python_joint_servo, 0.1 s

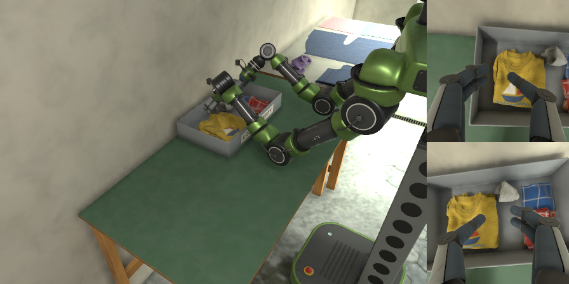R joints -4 36 91 38 -91 95, 749 -110 192, 53 1 -85, 0 -100 0, 43, tips 0 -30 145, 12 29 147, -12 29 147. L joints -6 36 91 37 -90 97, 748 95 192, 53 0 -85, 0 -100 0, 32, tips 0 25 145, 12 -24 146, -12 -24 146. Torso joints 548. Base. Camera -54 1087 1004, 49 -61 -62, -80 -60 -4
right.servo_j([-0.071, 0.628, 1.581, 0.665, -1.593, 1.664])
right.gripper.move(0.043)
right.move_thumb(0.000, -0.030, 0.145)
right.move_index(0.012, 0.029, 0.147)
right.move_middle(-0.012, 0.029, 0.147)
left.servo_j([-0.101, 0.629, 1.581, 0.639, -1.577, 1.685])
left.gripper.move(0.032)
left.move_thumb(0.000, 0.025, 0.145)
left.move_index(0.012, -0.024, 0.146)
left.move_middle(-0.012, -0.024, 0.146)
torso.move(0.548)
base.move(0.000, 0.000, 0.000)

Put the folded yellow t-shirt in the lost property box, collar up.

right.servo_j([-0.076, 0.647, 1.482, 0.733, -1.507, 1.592])
right.gripper.move(0.034)
right.move_thumb(0.000, -0.025, 0.145)
right.move_index(0.012, 0.023, 0.147)
right.move_middle(-0.012, 0.024, 0.147)
left.servo_j([-0.081, 0.644, 1.491, 0.719, -1.504, 1.600])
left.gripper.move(0.027)
left.move_thumb(0.000, 0.023, 0.145)
left.move_index(0.012, -0.021, 0.146)
left.move_middle(-0.012, -0.021, 0.146)
